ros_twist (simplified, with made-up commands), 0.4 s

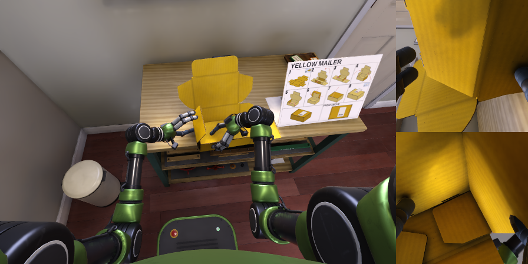R 474 -114 39, -27 68 -69, -94 -3 33, 79, tips 0 -60 145, 12 36 147, -12 36 146. L 540 -22 101, 37 -93 -4, 5 7 -100, 105, tips 0 66 144, 12 -55 147, -12 -55 147. Base. Head -5 59. Camera 98 -6 759, 51 -5 -86, -9 -100 0

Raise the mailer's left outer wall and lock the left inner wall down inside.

right_twist: {linear: {x: 0.000, y: 0.000, z: 0.000}, angular: {x: 0.00, y: 0.00, z: 0.00}}
right_gripper: {position: 0.077}
right_thumb: {thumb_x: 0.000, thumb_y: 0.000, thumb_z: 0.000}
right_index: {index_x: 0.000, index_y: 0.000, index_z: 0.000}
right_middle: {middle_x: 0.000, middle_y: 0.016, middle_z: 0.001}
left_twist: {linear: {x: 0.000, y: 0.000, z: 0.000}, angular: {x: 0.00, y: 0.00, z: 0.00}}
left_gripper: {position: 0.099}
left_thumb: {thumb_x: 0.000, thumb_y: -0.016, thumb_z: 0.003}
left_index: {index_x: 0.000, index_y: 0.000, index_z: 0.000}
left_middle: {middle_x: 0.000, middle_y: 0.000, middle_z: 0.000}
cmd_vel: {linear: {x: 0.000, y: 0.000}, angular: {z: 0.000}}
head: {pan: 0.00, tilt: 0.00}
